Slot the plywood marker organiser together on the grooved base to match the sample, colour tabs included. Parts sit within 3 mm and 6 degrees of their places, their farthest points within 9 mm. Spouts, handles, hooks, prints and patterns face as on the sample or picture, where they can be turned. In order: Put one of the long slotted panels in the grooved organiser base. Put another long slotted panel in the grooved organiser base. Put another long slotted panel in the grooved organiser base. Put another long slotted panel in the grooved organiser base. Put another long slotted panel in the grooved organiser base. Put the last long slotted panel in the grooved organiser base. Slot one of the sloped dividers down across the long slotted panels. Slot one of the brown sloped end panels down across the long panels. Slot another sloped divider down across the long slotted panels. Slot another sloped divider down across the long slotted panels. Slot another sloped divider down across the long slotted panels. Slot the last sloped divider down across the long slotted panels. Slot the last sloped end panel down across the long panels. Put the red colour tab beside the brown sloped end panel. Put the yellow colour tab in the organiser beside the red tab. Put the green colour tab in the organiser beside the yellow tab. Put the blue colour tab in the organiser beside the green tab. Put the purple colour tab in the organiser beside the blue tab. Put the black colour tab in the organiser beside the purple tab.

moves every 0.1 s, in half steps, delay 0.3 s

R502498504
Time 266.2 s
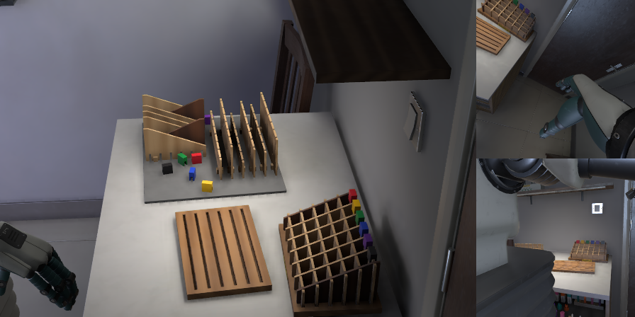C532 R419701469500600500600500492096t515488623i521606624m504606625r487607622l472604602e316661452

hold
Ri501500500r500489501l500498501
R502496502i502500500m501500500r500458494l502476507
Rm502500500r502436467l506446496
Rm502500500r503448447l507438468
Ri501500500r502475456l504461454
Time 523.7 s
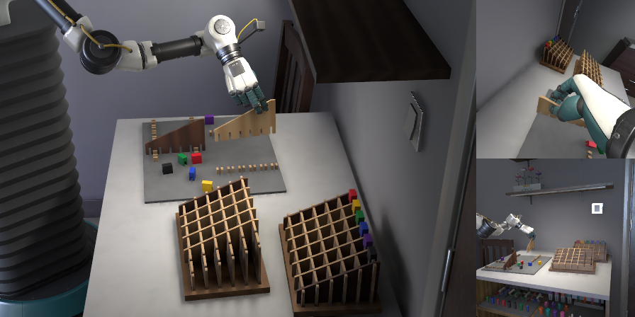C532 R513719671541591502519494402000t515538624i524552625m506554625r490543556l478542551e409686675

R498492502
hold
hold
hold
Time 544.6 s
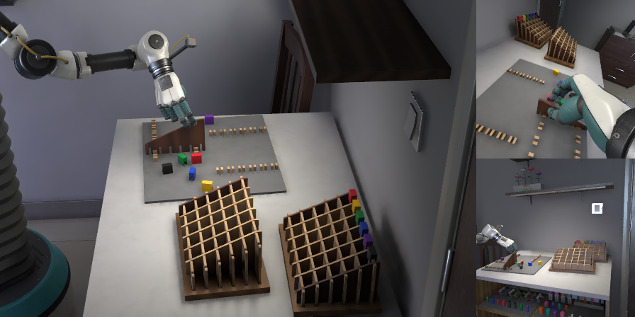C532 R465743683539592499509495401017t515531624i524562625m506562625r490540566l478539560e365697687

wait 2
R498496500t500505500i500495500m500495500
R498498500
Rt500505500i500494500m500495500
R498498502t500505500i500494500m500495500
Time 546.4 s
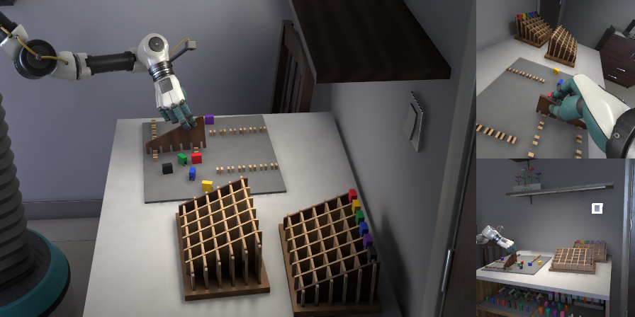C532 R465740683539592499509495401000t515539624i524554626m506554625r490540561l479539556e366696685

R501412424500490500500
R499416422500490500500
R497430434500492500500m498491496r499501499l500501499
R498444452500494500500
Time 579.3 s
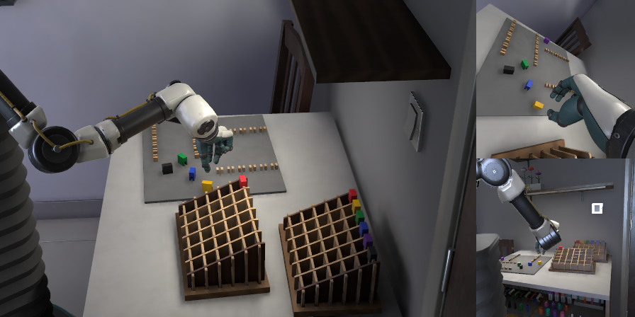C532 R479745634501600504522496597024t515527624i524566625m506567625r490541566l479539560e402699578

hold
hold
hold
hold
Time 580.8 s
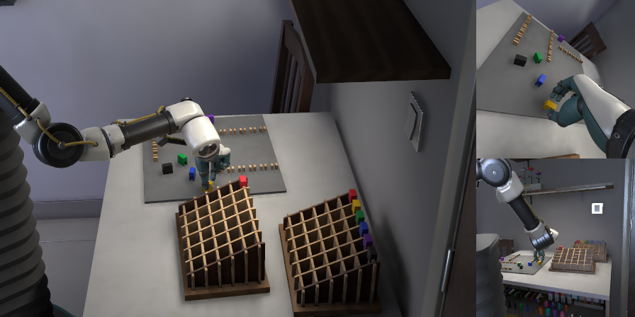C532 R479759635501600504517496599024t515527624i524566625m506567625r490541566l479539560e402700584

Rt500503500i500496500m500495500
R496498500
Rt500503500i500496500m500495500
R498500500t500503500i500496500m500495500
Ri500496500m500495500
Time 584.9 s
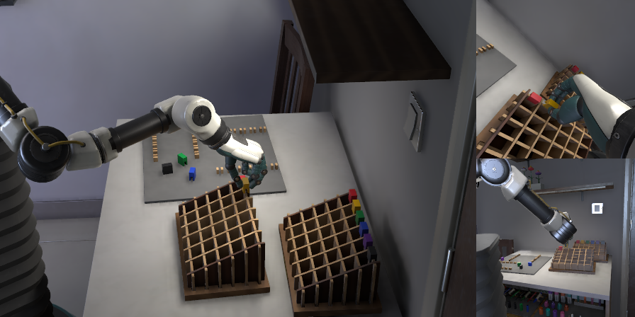C532 R503731592505600498598496520009t515533624i524557625m507556625r490543556l478541551e402690558

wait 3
R498498500500498498500
R498500498500496498500
R498502498
R500504500500498500500
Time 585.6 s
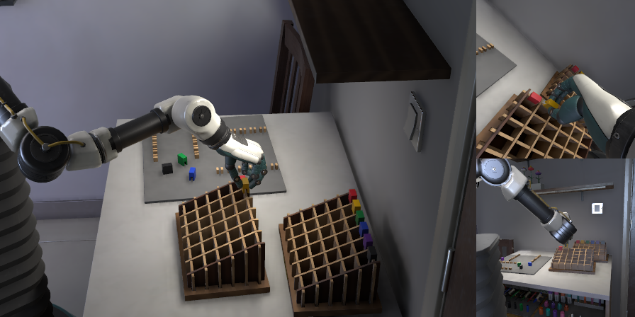C532 R503731592505600498598496521009t515533624i524557625m507556625r490543556l478541551e402690557

R498506500
R496506500
R496508500
R498508500
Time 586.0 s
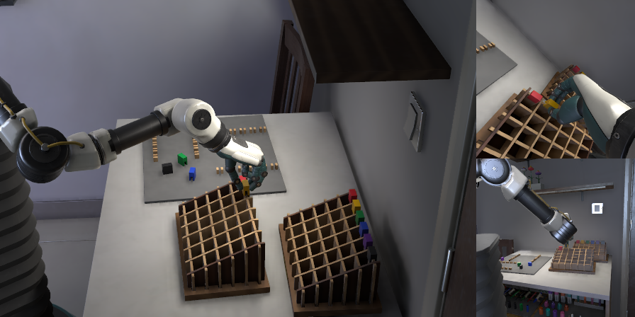C532 R503732592505600498597495523009t515533624i524557625m507556625r490543556l478541551e402690557

R498508502
R496510502
R496512502
R498512500
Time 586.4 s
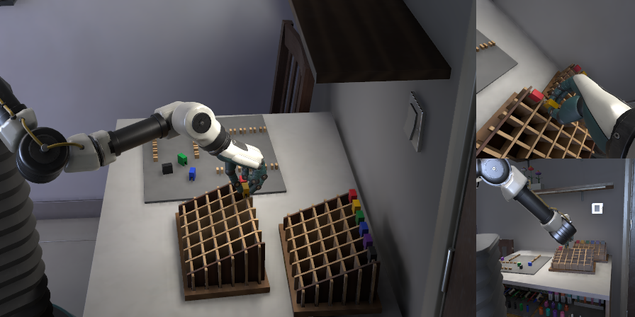C532 R503734592505600498597495523009t515533624i524557625m507556625r490543556l478541551e401691558

R498508500
hold
hold
hold
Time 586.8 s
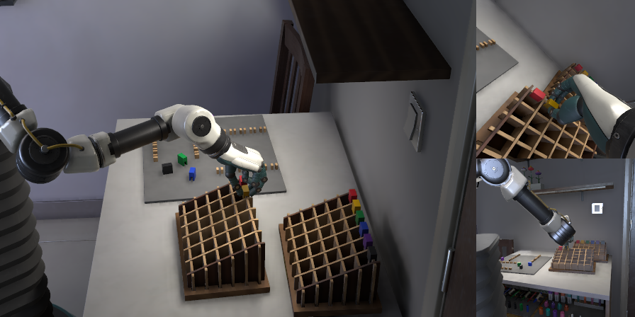C532 R503736592506600498597495523009t515533624i524557625m507556625r490543556l478541551e401691559

Rt500508498i499497499m499496498
R496502500502500502500t500501500i500500501m500499500
R496500500t500498500i500502500m500502500
Rt500496500i500504500m500504500
R496498502t500493500i500508500m500510500r500499502l500499501
R496490504i500508500m500510500r500499504l500498505
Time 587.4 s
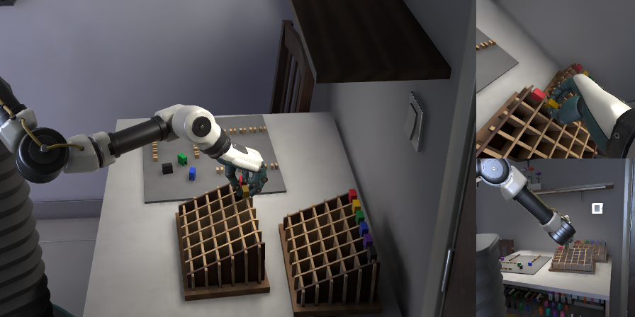C532 R503736592505600499597495523011t515532624i524559626m506557625r490543556l478541551e401691558

R494468508t500498500i500505500m500506500l500499504
R493450516500498500500r500499506
R488454549500492500500l501500502
R481470583500486500500r500499505
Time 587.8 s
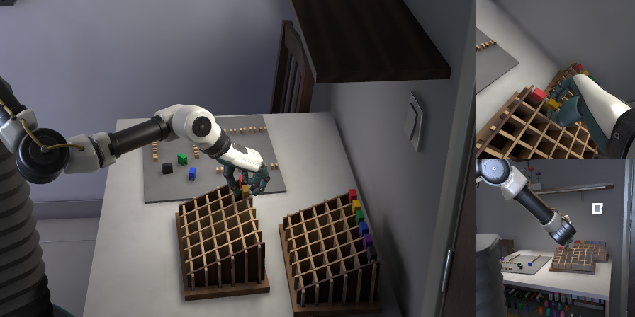C532 R502734592505600499597496523026t515526624i524567625m506567625r490542560l478540554e401690557

R476492603500484500500r500500502l500500502
R474508607500484500500r500500502l500500502
R474524605502484500500
R476534599502486500500l500500502
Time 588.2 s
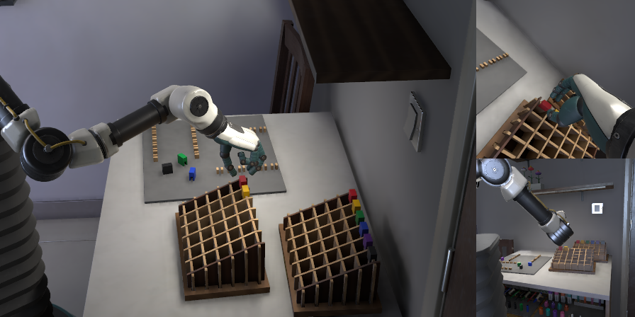C532 R499728607505600500595496530025t515527624i524567625m506567625r490540565l479540557e402694566

R476538599502486500500
R476538597500484500500
R474538599500484500500l501499501
R476536595502486500500
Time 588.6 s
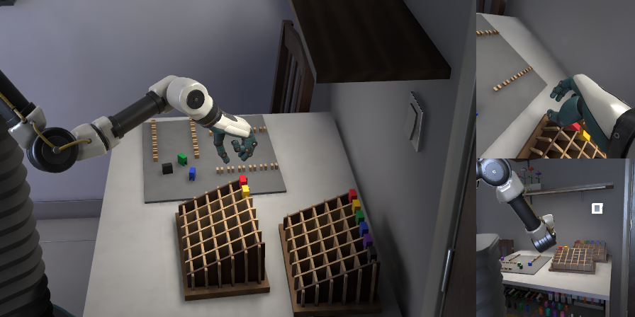C532 R495735628504600501591496540025t515527624i524567625m506567625r490541566l478540559e399702585

R479530579502488500500
R483524561500490500500
R491510532
hold
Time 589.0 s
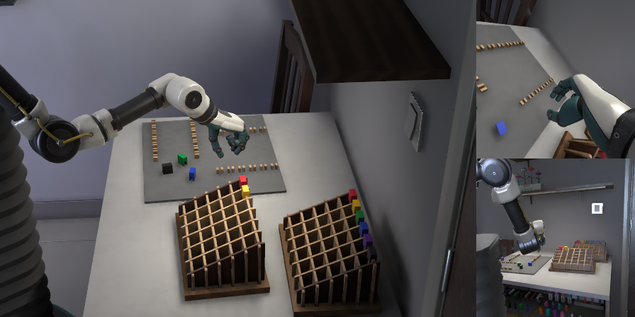C532 R490743648504600502587496550025t515527624i524567625m506567625r490541566l479539560e396705601

hold
hold
R496496500
B499500501
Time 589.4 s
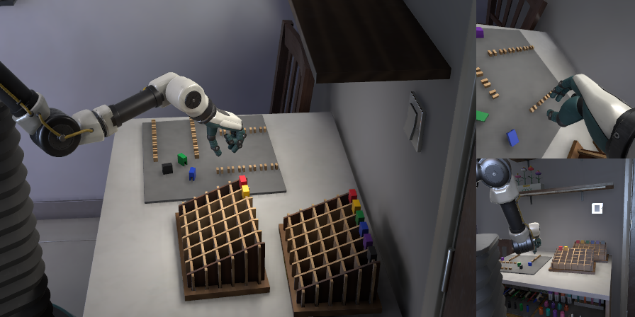C532 R490745652504600502585496552025t515527624i524567625m506567625r490541566l479539560e395705605

B491502509
B476505524
B460507540
B451508548
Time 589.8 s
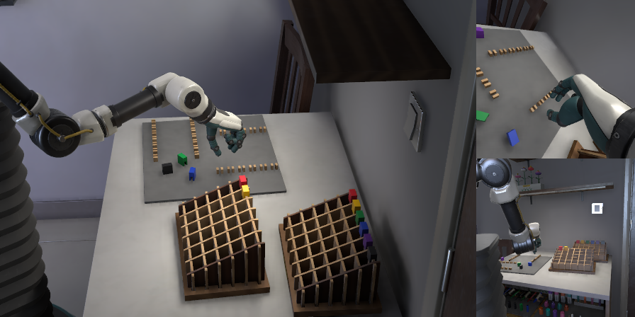C532 R489745653503600502585496553025t515527624i524567625m506567625r490541566l479539560e394705605

B452508547
B460507540
B476504525
R512508507500500502500
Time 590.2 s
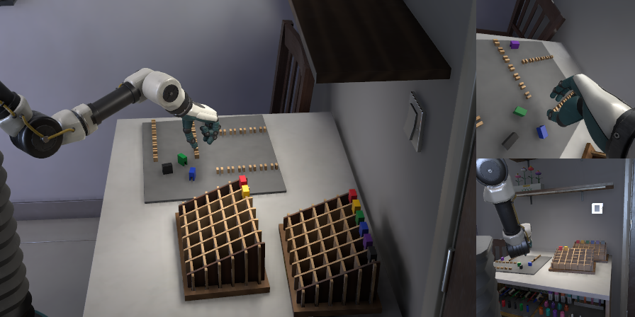C532 R466744664504600503578495563025t515527624i524567625m506567625r490541566l479539560e380705604

hold
hold
hold
hold
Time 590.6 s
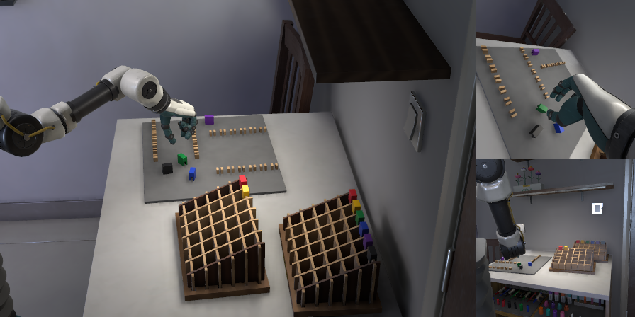C532 R461745667503600503575496566025t515527624i524567625m506567625r490541566l479539560e377704605

hold
hold
hold
hold
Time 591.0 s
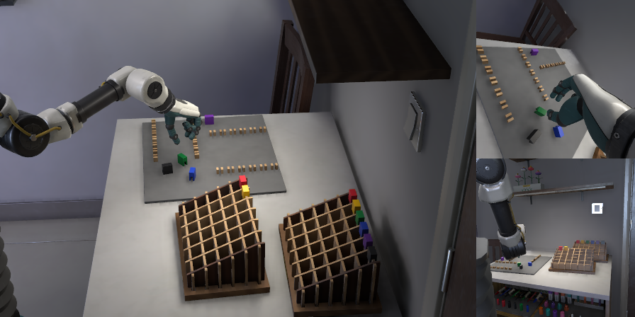C532 R460745668503600503575496566025t515527624i524567625m506567625r490541566l479539560e376705604

hold
R498512500
R498524500
R498520498
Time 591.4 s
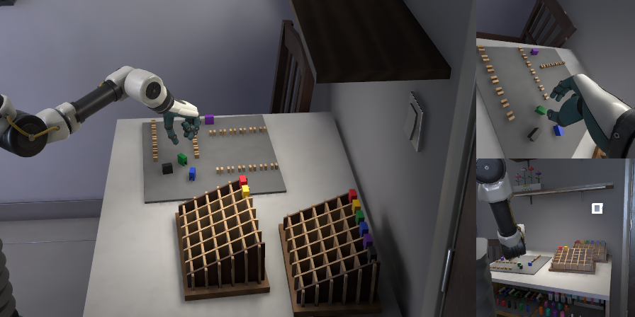C532 R461745668503600503575496566025t515527624i524567625m506567625r490541566l479539560e376705604

hold
hold
hold
hold
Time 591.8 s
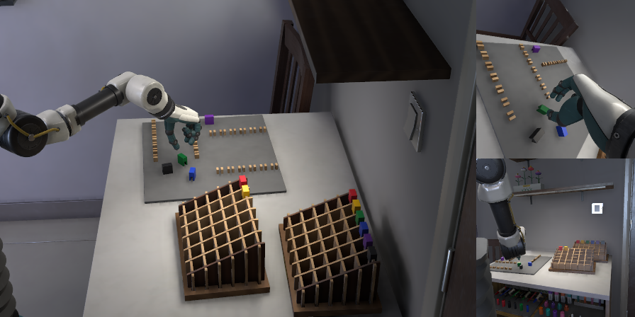C532 R461749668503600503575496566025t515527624i524567625m506567625r490541566l479539560e376705605

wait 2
R496518498
R494538496500502498500
R494544496
R496536498
R498518500
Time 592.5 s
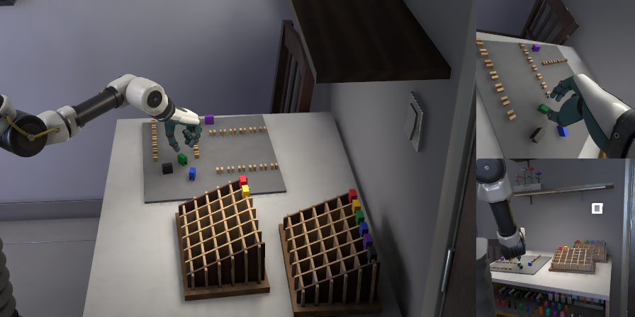C532 R461753667503600503575496566025t515527624i524567625m506567625r490541566l479539560e375705605

hold
R498496500
hold
hold
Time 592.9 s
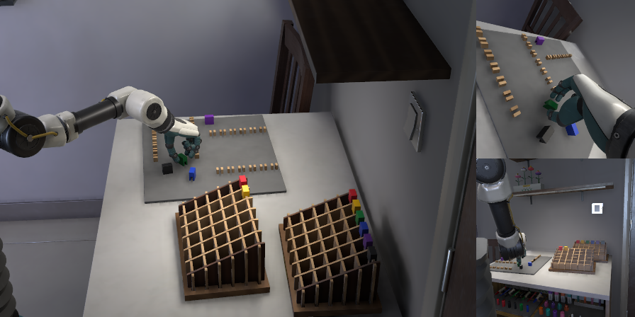C532 R460759667504600503575495566025t515527624i524567625m506567625r490541566l479539560e375705605

hold
Rt500504500i500495500m500496500
R498498500
Rt500504500i500495500m500496500
R498498500t500504500i500495500m500496500
R498498500i500495500m500496500
R498500500t500503500i500494500m500496500
Rt500504500i500494500m500496500
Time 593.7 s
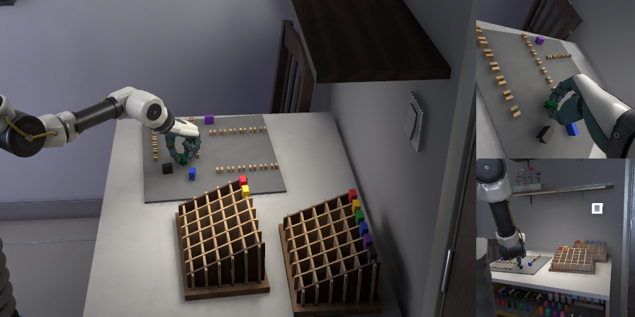C532 R461759667504600503575495566016t515531624i524561626m506562625r490541566l479539560e375705605

R496500500t500499500i500498499m500501500
R496498500t501507498i499497498m500498499r500500499l500500499
R496496498t502514495i498495497m500495497r500500497l500500497
R498486498t502518494i498493497m499492497l501500497
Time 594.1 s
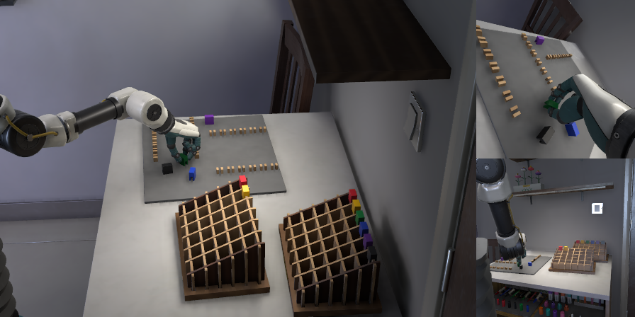C532 R461759667504600503575495566011t515532625i524557626m506559625r490541566l479539560e375705606

R498474500i498492498r500500497
R498462500i498491497r500500497l501501497
R498458500
R498454500r500500497
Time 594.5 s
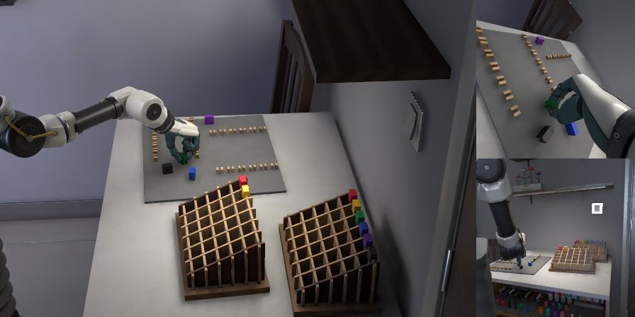C532 R461757667504600503575495565009t515534624i524557625m506559625r490540563l479539557e375705605

R498456500r500500497l500500498
R498470500
Rr500501497l500500498
hold
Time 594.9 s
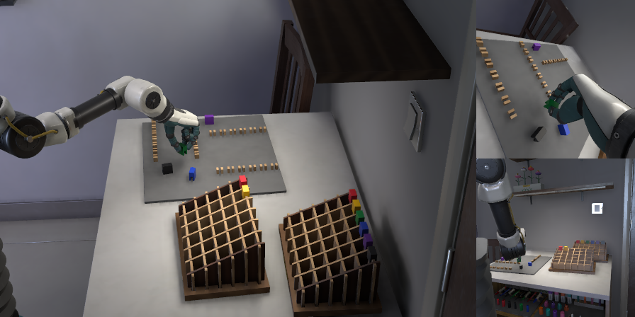C532 R460749667504600503575495565009t515534624i523557625m506558625r490540560l479540554e375705604

hold
R509488478500504500500r499501499l500501499
R522478451500510500500
R535468426500514500500
R542462414500516502500r500501499l500501499
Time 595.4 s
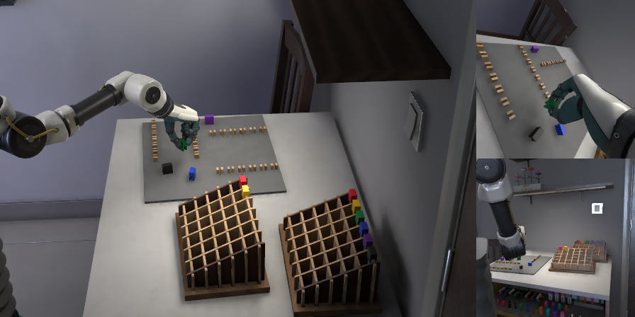C532 R461748667504600503576495565009t515534624i523557625m506558625r490541557l479540552e376705603

R546460408500518500500
R544460410500518500500
R544460408500520500500
R546458408500520500500
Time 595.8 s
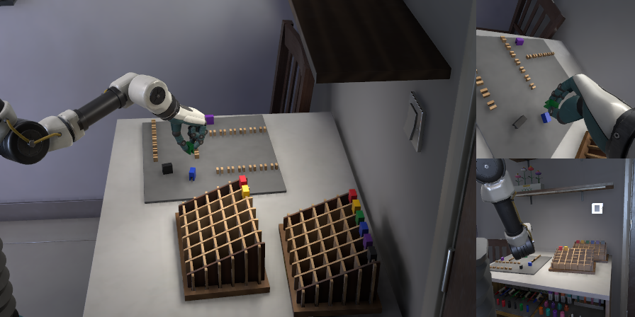C532 R469742651504600503582496557009t515534624i523557625m506558625r490542556l478541551e382703590

R546460408500518500500
R544460410500518500500
R544462408500518500500
R546462408500518500500
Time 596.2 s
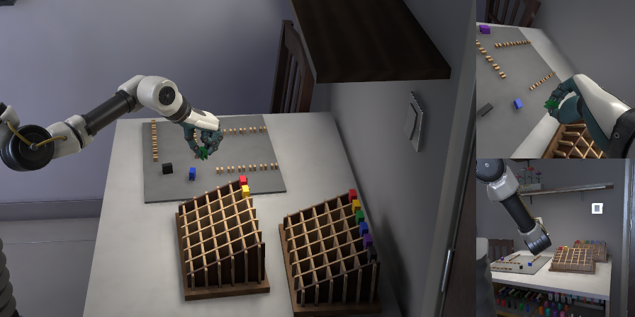C532 R479734631504600502589496545009t515534624i523557625m506558625r490542556l478542551e389697574

R546466408500518500500t501515495r500501500
R548470406500520500500
R546480406500520500500
R546490406500520498500
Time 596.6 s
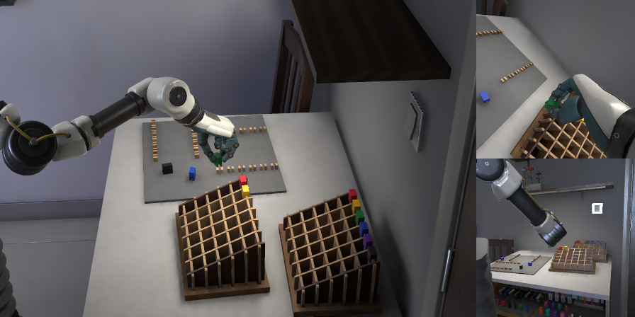C532 R489727612504600502594496533009t515534624i523557625m506558625r490543556l478542551e395687561

R546500406500518498500
R541512416500516500500
R524524449500510500500
R507532480500506498500
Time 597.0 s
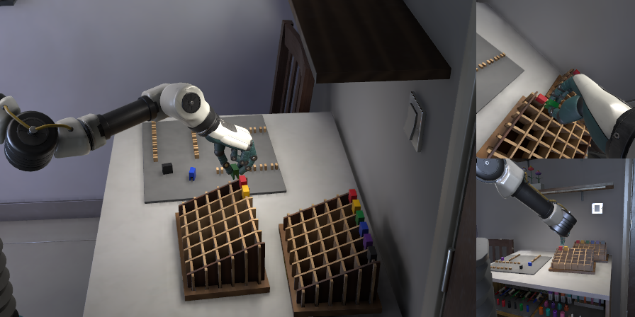C532 R499724592504600502598495519009t515534624i523557625m506558625r490543556l478542551e398679555

R500522498
R496506502
hold
hold
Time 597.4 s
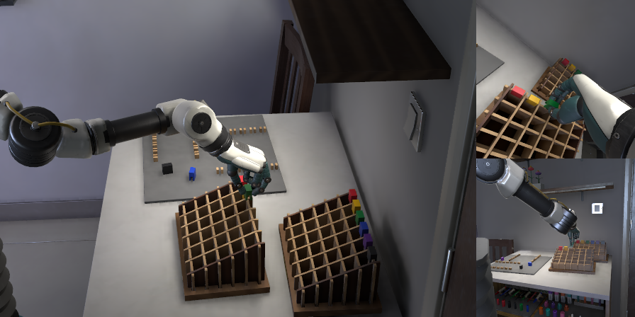C532 R504730582504600502599495512009t515534624i523557625m506558625r490543556l478542551e399680557

hold
hold
hold
R498498500
R498502498
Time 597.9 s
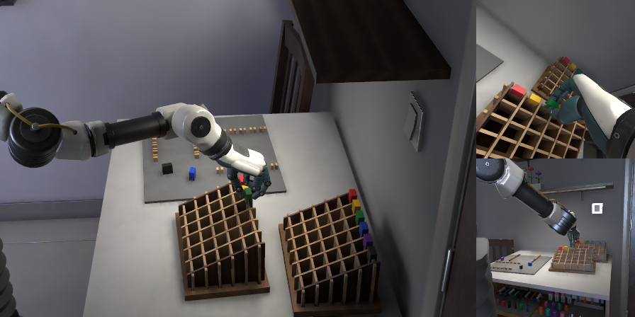C532 R504731582505600502599495512009t515534624i523557625m506558625r490543556l478542551e399680557

R496504498500502500500
R496504500
R496506500
R496506500
R496506500
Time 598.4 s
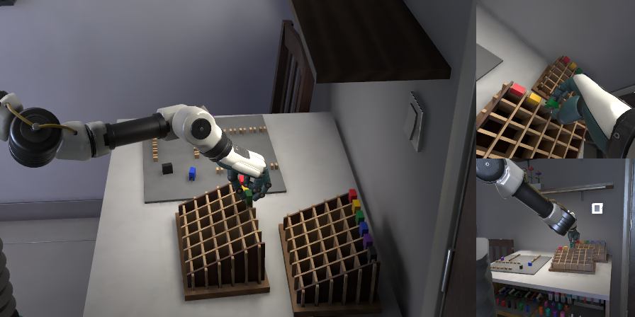C532 R504732582505600502599495511009t515534624i523557625m506558625r490543556l478542551e399681558

R496508500
R496510500
R496510502
R496510502
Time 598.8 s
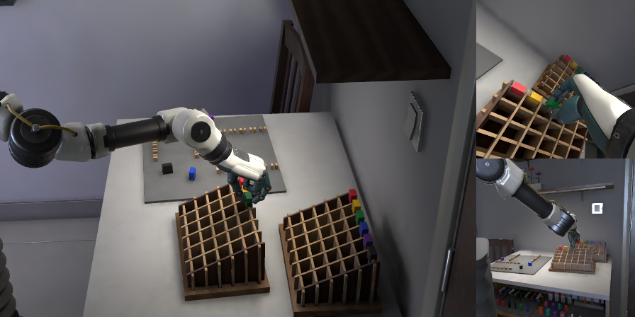C532 R504734582505600502599495512009t515534624i523557625m506558625r490543556l478542551e399681559

R496510500t500515495i499492497m500493497
hold
R496504500
hold
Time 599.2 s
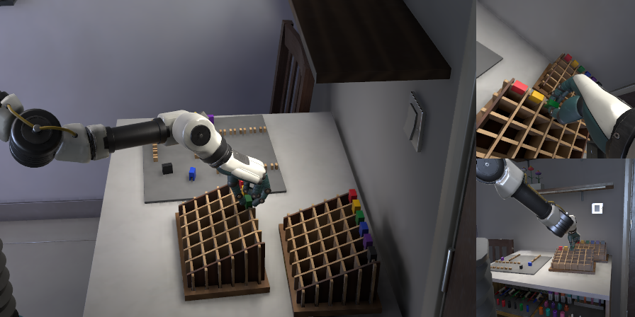C532 R504736582505600502599495511009t515534624i523557625m506558625r490543556l478542551e399682560

hold
R496500500t500508498i499496499m500497499
R496496500t499500500i499500500m500499500
R496494500t500498500i500502500m500502500
R496494500t500496500i500504500m500504500
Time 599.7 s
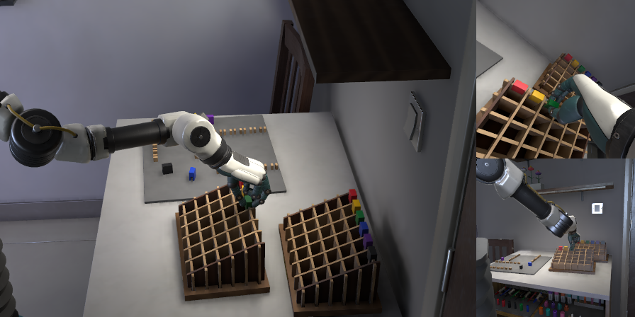C532 R504736582505600502599495511009t514534624i524557625m506558625r490543556l478542551e399682560

R496492500t500494500i500509500m500507500r500499502l500499501
R496486502t501494500i500509500m500507500r500500504l501498505
R494468504t501497500i500505500m500504500r500499504l500499504
R491452512500502500500r500497504l501498504
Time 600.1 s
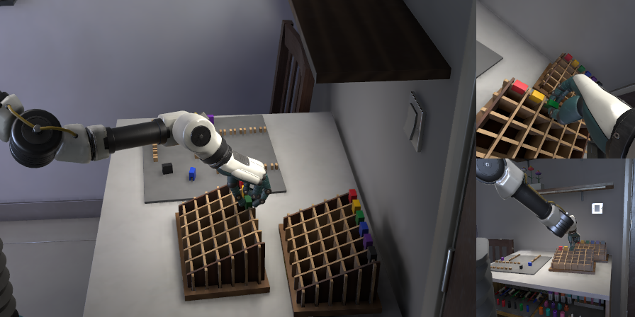C532 R504736582505600502599495511015t514531624i523560626m506561625r490543556l478542551e399682560

R476452541498504500500r500497504l500499504
R459466570498506500500r500499504l501499504
R450484588500508502500r500501503l500501503
R448494592500508502500r500500502l500500502
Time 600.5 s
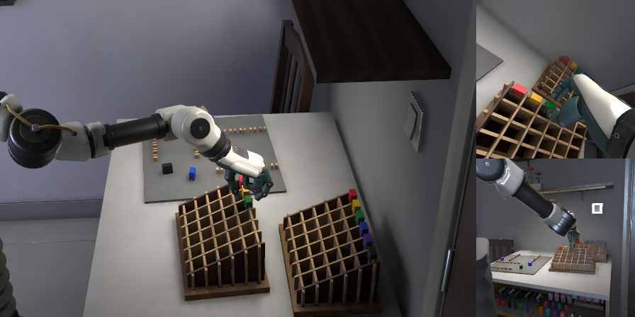C532 R503729583505600502599495510025t515526624i523567626m506566625r490541561l478539555e398680556

R448502594500508500500r500500502l500500501
R450510592500508500500
R452520590500508500500
R452528588500508500500
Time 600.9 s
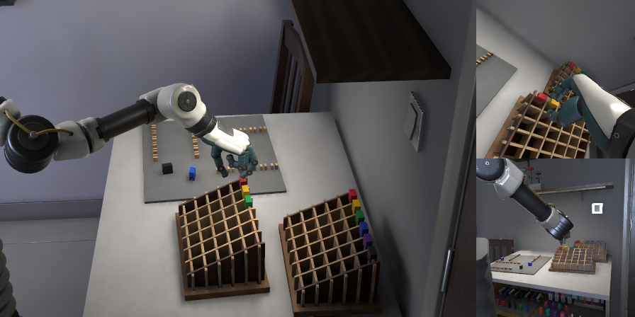C532 R493726602505600501600495505025t515527624i523567626m506566625r490540565l478539559e394689564

R452532586498508500500
R451532584498508502500
R450534586500506500500
R451534584500506500500
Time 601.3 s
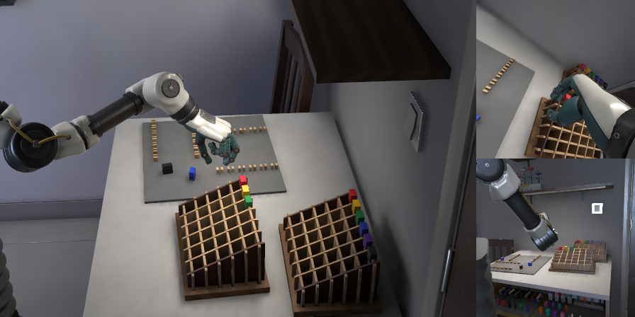C532 R483732620505600501600495499025t515527624i523567626m506566625r490540566l478539559e387699581

R453538584500508500500
R455540580500508500500
R466544557
R479538531500502500500
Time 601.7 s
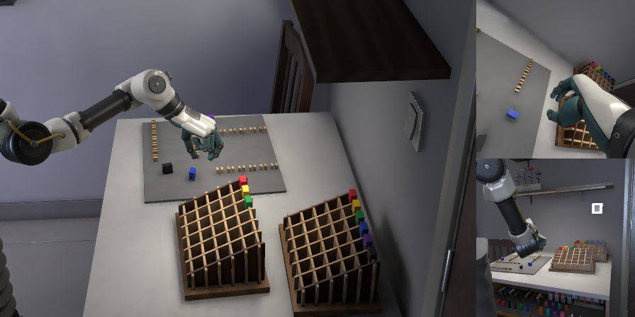C532 R474739638504600500600496494025t515527624i523567626m506566625r490540566l478539559e379704598

R490524510
hold
hold
R498496500
